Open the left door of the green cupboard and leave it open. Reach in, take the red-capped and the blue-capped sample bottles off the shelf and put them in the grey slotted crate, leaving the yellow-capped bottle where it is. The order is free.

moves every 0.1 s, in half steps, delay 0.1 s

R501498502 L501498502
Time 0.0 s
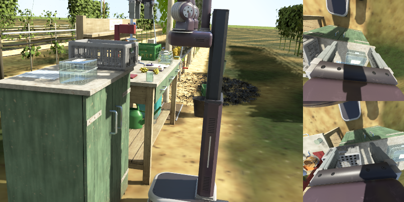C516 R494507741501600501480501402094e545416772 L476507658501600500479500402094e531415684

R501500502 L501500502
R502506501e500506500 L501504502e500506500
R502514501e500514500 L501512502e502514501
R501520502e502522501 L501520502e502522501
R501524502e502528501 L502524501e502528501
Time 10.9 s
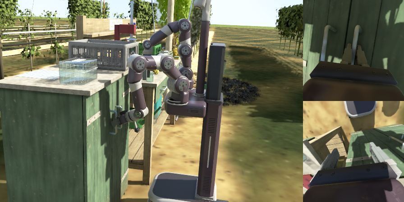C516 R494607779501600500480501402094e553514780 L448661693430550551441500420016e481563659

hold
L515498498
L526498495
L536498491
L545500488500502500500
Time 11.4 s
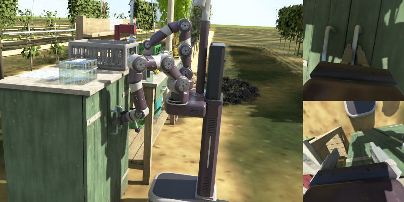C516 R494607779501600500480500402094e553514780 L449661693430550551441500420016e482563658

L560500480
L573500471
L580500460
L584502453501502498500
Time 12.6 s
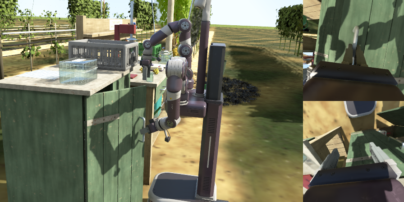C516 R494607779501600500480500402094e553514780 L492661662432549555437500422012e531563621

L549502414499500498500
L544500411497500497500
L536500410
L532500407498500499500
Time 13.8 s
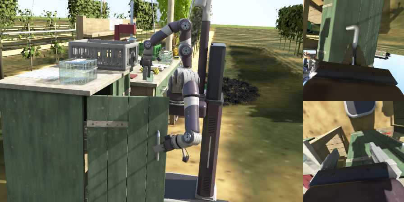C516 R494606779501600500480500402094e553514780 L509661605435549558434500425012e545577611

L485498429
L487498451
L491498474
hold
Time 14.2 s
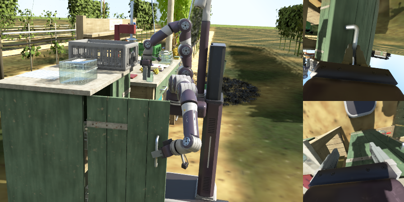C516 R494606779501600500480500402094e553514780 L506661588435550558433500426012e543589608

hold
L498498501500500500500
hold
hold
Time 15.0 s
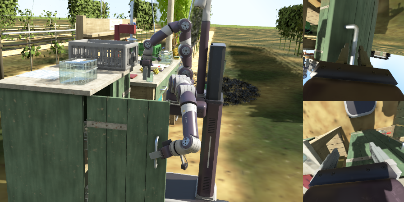C516 R494607779501600500480500402094e553514780 L506661586435550558433500425030e542591608

R499500502 L504496501
L517486490
L531472478499498498500
L546462469497494495500
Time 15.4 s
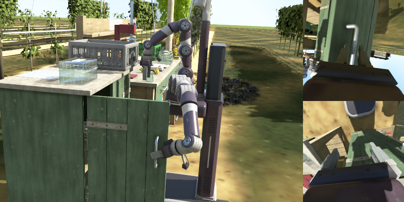C516 R494607779501600500480500402094e553514780 L508660585435550557434500425030e543591608

L552456469493488490500
L555452476490480485500
L554452484487476480500
L557454489486474477500
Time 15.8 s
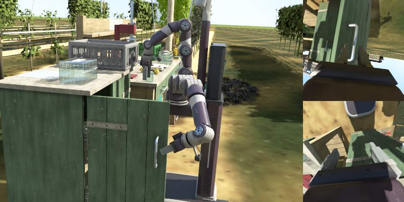C516 R494607779501600500480501402094e553514780 L519651578434558547442501418030e549583609

L555458497484474475500
L548474528484480475500
L542494566487486473500
L532510594488492476500
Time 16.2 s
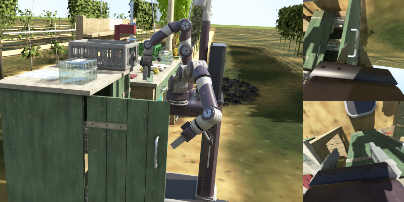C516 R494607779501600501480501402094e553514780 L529645581439574529457500410030e554562616

L522520606491496479500
L507526608493496479500
L491526606495494482500
L462520597496488486500
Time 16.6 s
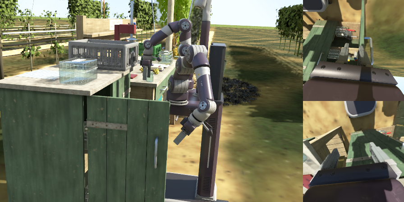C516 R494607779501600501480501402094e553514780 L533649602449584521462500408030e554545628

L435514583496482493500
L409508564498476499500
L396502545501474504500
L390498535502472507500e438490514
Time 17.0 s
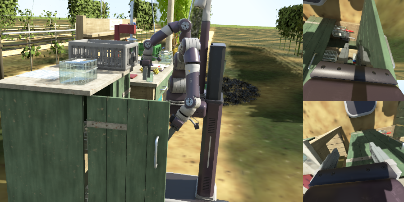C516 R494607779501600500480501402094e553514780 L519652617451586511475499403030e547538636

L389498531502472507500e434494514
L387498530502472509500e429498515
Re502502501 L387498530501472511500e430502526
L388496529499472510500
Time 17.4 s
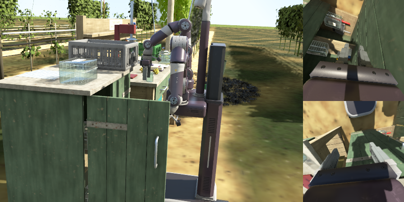C516 R494607779501600500480501402094e553514780 L497652624446584502495500400030e533536640

L386494528499472512532
L383490525497470518500
L384488521496470522500
L389486516492472527500
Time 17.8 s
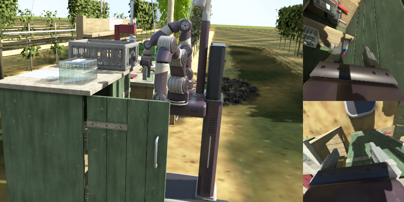C516 R494607779501600500480501402094e553514780 L477652629442581491513499401062e519537649

L397484512491474531500
L404482508489476532500
L409480507489478532500
L415480505489480530500
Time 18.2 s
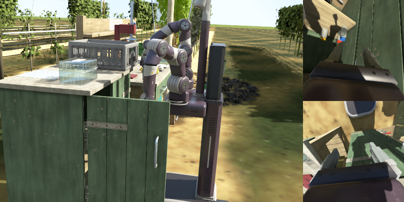C516 R494607779501600500480501402094e553514780 L454649632430566473534498406062e507542657

L426482504490482526500
L443484505492484523500
L459488505493490517500
L477492502497494512500
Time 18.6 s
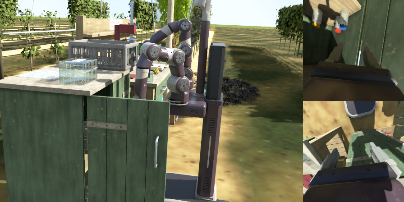C516 R494607779501600500480501402094e553514780 L440647634425553461546499411062e498547663

L492496500499498504500
hold
hold
hold
hold
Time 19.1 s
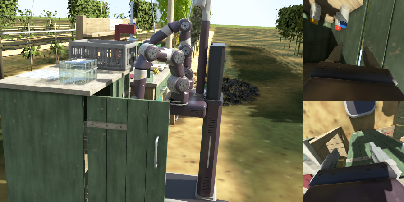C516 R494607779501600500480500402094e553515780 L438646633424550459547500412062e496549664

L500496500
hold
L501496502
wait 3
L484510499500502500488
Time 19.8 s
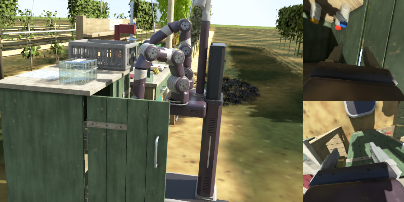C516 R494607779501600500480500402094e553515780 L438646634424550459547500412062e496549665

L464524502500504500500
L445538503501506498500
L432546504501508498500
L422554505501510498500
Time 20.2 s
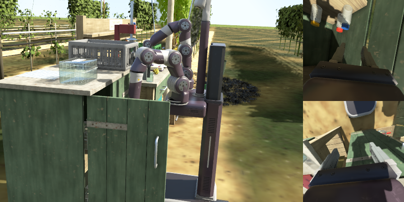C516 R494607779501600500480500402094e553514780 L430652634423551461545500411050e491553664

L420558504502510499500
L424552505502508499500
L434544504501506498500
L451532505501504498500
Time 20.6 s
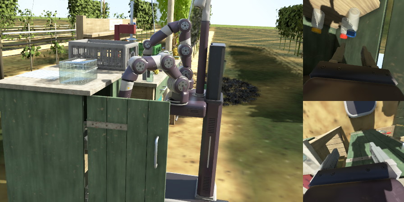C516 R494607779501600500480500402094e553514780 L413664635422552466539500408050e482566663

L466522503
L483510501500502500500
hold
hold
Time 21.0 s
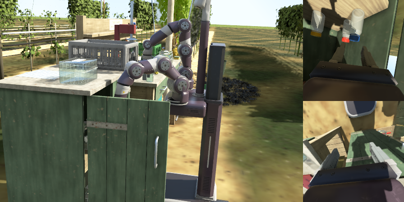C516 R494607779501600500480500402094e553514780 L407668635421553468538500407050e477573663

hold
L488508497
L474516490
L466524486
L463524483
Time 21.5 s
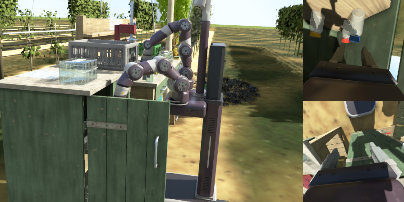C516 R494607779501600500480500402094e553515780 L404670634421553468538500407050e476575663

L465524484
L465522486
L470518487
L477514492
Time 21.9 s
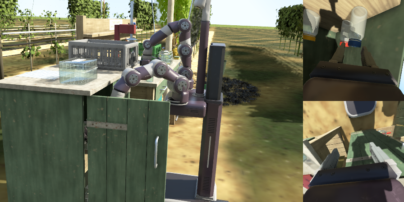C516 R494607779501600500480500402094e553514780 L396676631421553468538500407050e473583661

L489506495
hold
hold
L502498501500500500487
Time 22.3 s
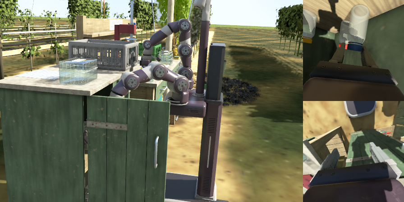C516 R494607779501600500480500402094e553514780 L393678629421553468538500407050e472587661

hold
hold
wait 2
L501496502
hold
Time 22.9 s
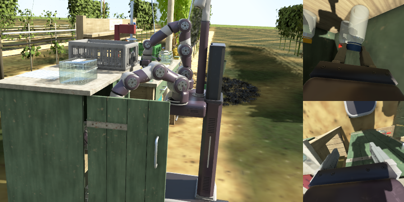C516 R494607779501600500480500402094e553514780 L393678629421553468538500407040e472587661

L501496502500500500494
L502496501500500500493
L502496501500500500504
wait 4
L511480505
L523464507
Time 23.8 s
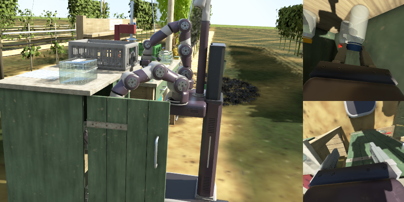C516 R494607779501600500480500402094e553514780 L393678629422553468538500407041e472587661

L536454506500498500500
L548454501500496500500
L564450493500494500500
L580446487500492500500
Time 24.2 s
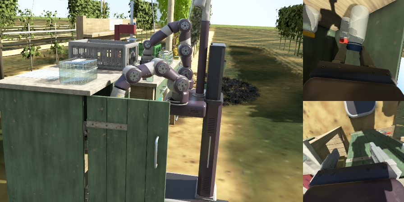C516 R494607779501600500480501402094e553514780 L399670630422553467539500408041e475577661

L589442486500490500500
L594438485499488502500
L593436487499488502500
L591434486500488500500
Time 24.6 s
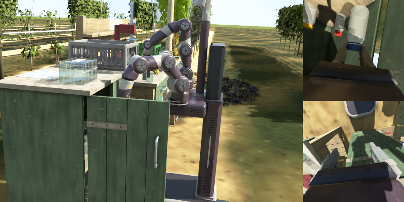C516 R494607779501600500480501402094e553514780 L417659627424553462544500410041e484563660

L585428487500488500500
L579420487498488499500
L565410489498490499500
L554402492500492500500
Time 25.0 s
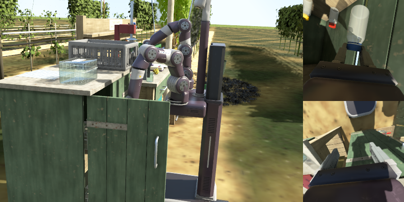C516 R494607779501600500480501402094e553515780 L432646624427553457551501414041e497548662

L541396495500492500500
L528392496
L515388498
Re500500500 L508388500500498500500e565440543
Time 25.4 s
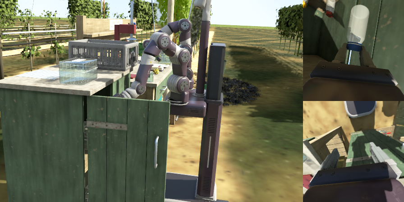C516 R494607779501600500480501402094e553515780 L442623623429553453556500417041e512532669

Re500500500 L504388499e558442539
L502388501e558452539
Re498498499 L502386501e556460539
L502386501e556468537
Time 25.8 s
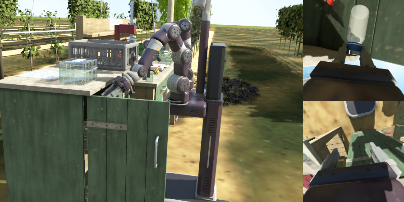C516 R494607779501600500480501402094e553514780 L443604622430553452556500417041e525521678

Re500502500 L502388501e549474533
L502388501e545482531
Re500502500 L501398502e535486524
L502410501
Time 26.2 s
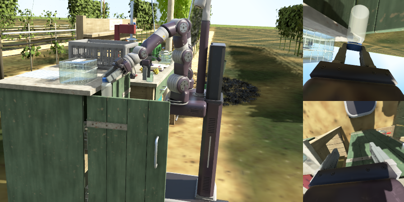C516 R494607779501600500480500402094e553514780 L443578622430553452556500417041e536515685

L502430501
L502450501
L502472501
hold
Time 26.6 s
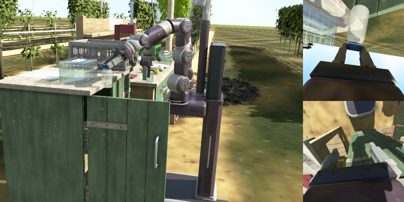C516 R494607779501600500480500402094e552514780 L444563622430553452556500417041e540514688

hold
hold
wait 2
R502490501e500492500 L500490500e498492499
R502476501e500478500 L500476500e500478500
